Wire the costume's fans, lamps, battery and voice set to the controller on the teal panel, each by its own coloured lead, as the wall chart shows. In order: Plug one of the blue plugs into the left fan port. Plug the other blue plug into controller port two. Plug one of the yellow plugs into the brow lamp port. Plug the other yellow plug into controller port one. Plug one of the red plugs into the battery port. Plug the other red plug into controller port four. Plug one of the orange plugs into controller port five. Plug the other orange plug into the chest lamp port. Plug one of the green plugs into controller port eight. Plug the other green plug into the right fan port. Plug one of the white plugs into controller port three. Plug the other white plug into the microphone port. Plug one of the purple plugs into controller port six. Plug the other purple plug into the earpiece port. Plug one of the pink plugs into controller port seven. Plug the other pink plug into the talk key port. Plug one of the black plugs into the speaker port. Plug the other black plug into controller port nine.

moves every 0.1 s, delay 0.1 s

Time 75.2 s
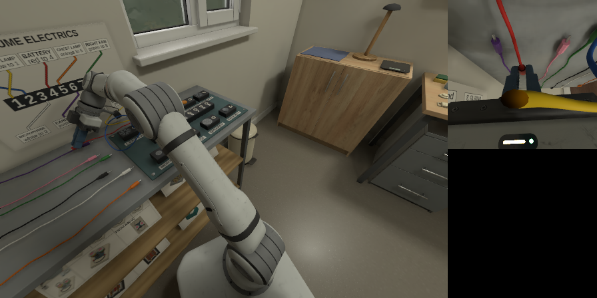C546 R369596353456574449580506440010e465545323

R513442502518486502500
R518443505519485502500
R524447507519486501500
R530451509519486501500
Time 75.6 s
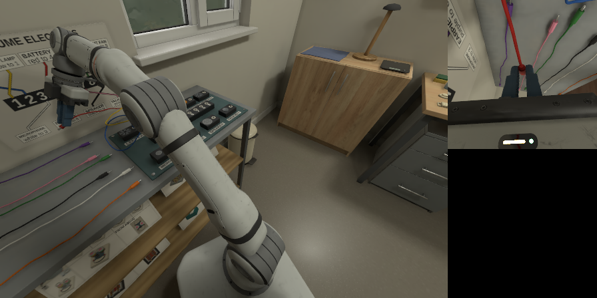C546 R376572355463586463590522462010e468541319

R538459512519485501500
R546469515519485501500
R552480517519486501500
R556489519519486501500
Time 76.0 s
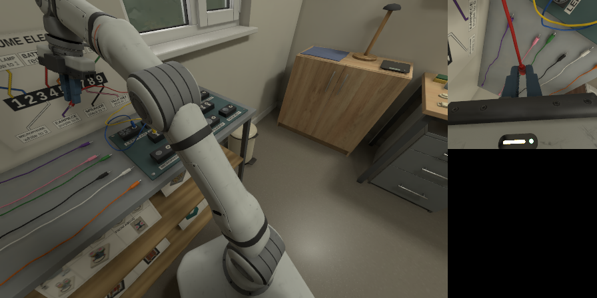C546 R395559361468593481595531489010e480531313

R558496520519485501500
R559500520519485501500
R559500520520486501500
R559501520520486501500
